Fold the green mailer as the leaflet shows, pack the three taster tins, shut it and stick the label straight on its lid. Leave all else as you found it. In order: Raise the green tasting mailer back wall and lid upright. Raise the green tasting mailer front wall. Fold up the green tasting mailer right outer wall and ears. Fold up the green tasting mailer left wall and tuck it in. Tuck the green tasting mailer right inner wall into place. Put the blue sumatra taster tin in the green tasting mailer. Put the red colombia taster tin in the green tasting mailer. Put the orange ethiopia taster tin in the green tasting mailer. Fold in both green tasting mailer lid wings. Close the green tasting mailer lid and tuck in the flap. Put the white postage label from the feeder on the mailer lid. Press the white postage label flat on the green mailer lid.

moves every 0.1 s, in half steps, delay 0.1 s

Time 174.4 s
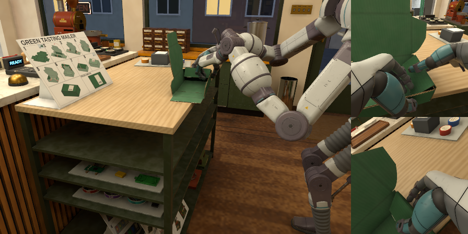C523 R529582609450565442456539581049t531523654i530595654m506589653e664569674 L543583590513584552597500476024t522464653i530419655m506420654e613604476

R501496512477484493500
R499498511477482493500m500502500 Li499501500
R496498512478480491500 Lt499497500
R495500513480480490500i500499500
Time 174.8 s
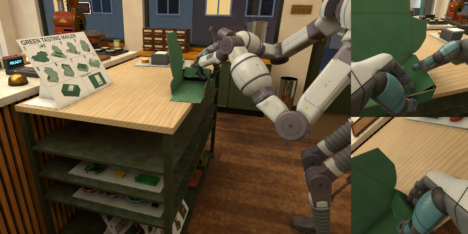C523 R530580611461556427450554568051t528522654i530596654m506592654e666567676 L543583590513585552597500476023t522463653i530419655m506420654e613604476

R496500512482480491500i500498500 Lt499498500
R496500512483480489500
R495498511483478489500
R495498509484476492500t494502500i500497500m500501501
